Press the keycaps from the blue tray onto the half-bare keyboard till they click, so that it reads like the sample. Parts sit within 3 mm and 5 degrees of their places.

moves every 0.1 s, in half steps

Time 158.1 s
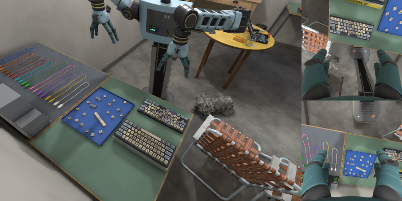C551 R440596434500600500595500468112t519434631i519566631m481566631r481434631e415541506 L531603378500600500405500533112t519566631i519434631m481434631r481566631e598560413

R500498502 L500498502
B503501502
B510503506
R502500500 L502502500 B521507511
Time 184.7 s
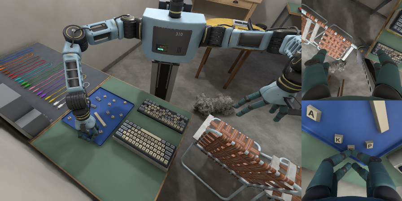C551 R432669321505597475598500519000t518492631i519507631m481507631r481493631e416586405 L602603319500600500401500513112t519566631i519434631m481434631r481566631e639566384

Rt500502499i500495498m500495498r500505498
Rt500508497i500487494m500487494r500513494
R501496502
R502490503
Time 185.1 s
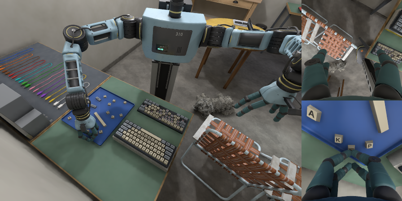C551 R432669321505597475598500519000t518493631i519506631m481506631r481494631e416586405 L602603319500600500401500513112t519566631i519434631m481434631r481566631e639566384

R507478515500496500500t500508496
R517466532500492500500i500487494m500488494r500513494
R535462561500484500500t500509496i500486493m500487494
R555464589500476500500t500510495i500483491m500485492r500516492
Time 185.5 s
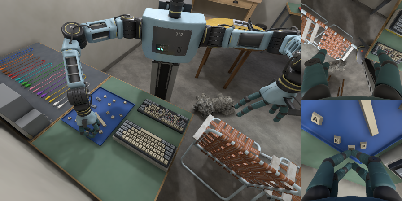C551 R435664326506597475597500523000t518493631i519506632m481506631r481494631e413584410 L602603319500600500401500513112t519566631i519434631m481434631r481566631e639566384

R576470613500470500500t500512495i500481490m500483491r500518491
R594472623500466500500t500513493i500479488m500481489r500520489
R611476619502462499500t500515492i500477486m500478487r500522487e480496552
R625478611502462499500t500516492i500475485m500477486r500523486e491494527
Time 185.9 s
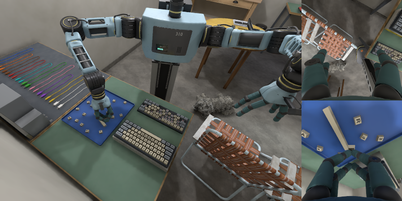C551 R450659346510597476591501541000t518493631i519506632m481505631r481495631e407583422 L602602320500600500401500513112t519566631i519434631m481434631r481566631e639566384

R639482593502462499500e504490488
R650486576502462499500e517486452
R659490552502462499500e539482410
R664492530503462498500
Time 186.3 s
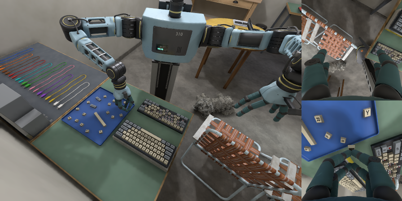C551 R476656360515597479579502561000t518493631i519506632m481505631r481495631e410581416 L602602319500600500401500513112t519566631i519434631m481434631r481566631e639566384

R666496506503462498500
R666500487501462497500
R663504468501462497500e617502376
R657508457501462497500e623508394
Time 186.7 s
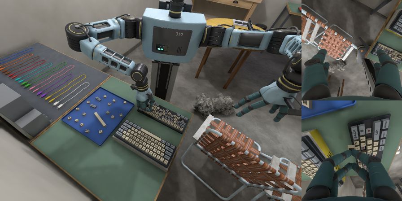C551 R505656358519597484563501577000t518493631i519506632m481505631r481495631e426579393 L602603319500600500401500513112t519566631i519434631m481434631r481566631e639566384

R631512457500468496500e609510421
R596516465498476497500e583516449
R556514477498486497500e550516471
R529512489499492498500
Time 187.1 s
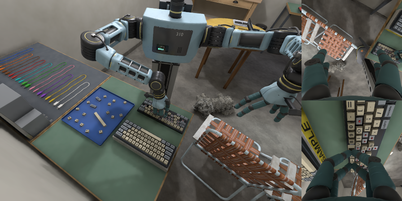C551 R524659351522597488550500586000t518493631i519506632m481505631r481495631e443581382 L602603319500600500401500513112t519566631i519434631m481434631r481566631e639566384

R511512498
R503514501
R500514500
R498510501
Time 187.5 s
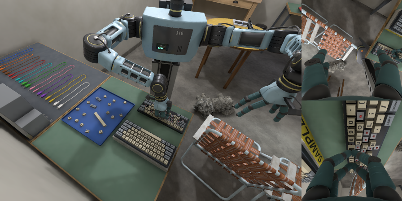C551 R525661351522597488549500587000t518493631i519506632m481505631r481495631e444583381 L602603319500600500401500513112t519566631i519434631m481434631r481566631e639565384

hold
hold
R499500503
hold
hold
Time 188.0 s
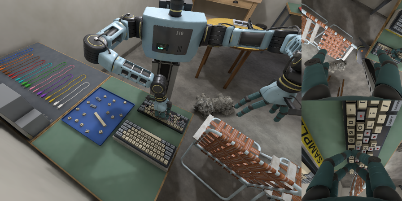C551 R525662351522597488549500587000t518493631i519506632m481505631r481495631e444583381 L602603319500600500401500513112t519566631i519434631m481434631r481566631e639565384

R499504503
R499510503
R499514503
R499514503
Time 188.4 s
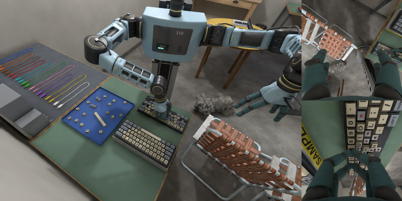C551 R525664351522597488549500587000t518493631i519506632m481505631r481495631e445584380 L602603319500600500401500513112t519566631i519434631m481434631r481566631e639565384

R499516503
R499516503
R499518503
R499522503
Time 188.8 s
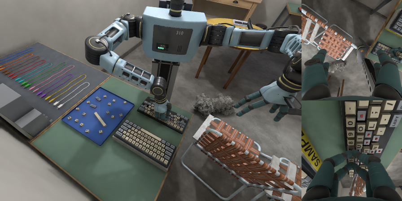C551 R526665351522597487549500587000t518496630i519505631m481505631r481495631e445585380 L602602320500600500401500513112t519566631i519434631m481434631r481566631e639565384

R499522503t501513493
R499520503
R499508503
R497496502
